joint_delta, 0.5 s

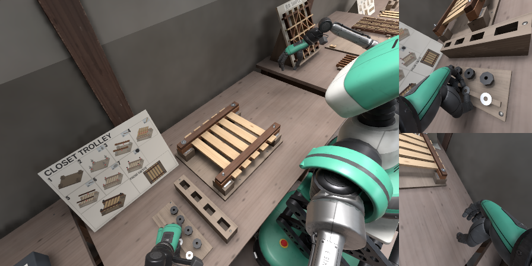R joints 113 86 -77 107 105 -74 -13, 506 -352 216, 0 0 -100, 82 57 0, 42, tips 15 18 124, 22 76 126, 4 75 125, -13 76 122, -28 78 110. L joints 93 111 -95 89 133 -64 -83, 354 568 12, 0 0 -100, -70 72 0, 9, tips 18 -29 106, 18 -63 108, 7 -44 67, -10 -40 59, -21 -40 53. Torso joints 139. Base. Camera 127 580 758, 54 -41 -73, -69 -72 -10

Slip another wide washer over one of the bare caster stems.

R500500500500500500500501t500499500i500501500m500500500l500500500 L519550579645447466614498t499500499i500504498m500500500r500499500l500499500 B500500500
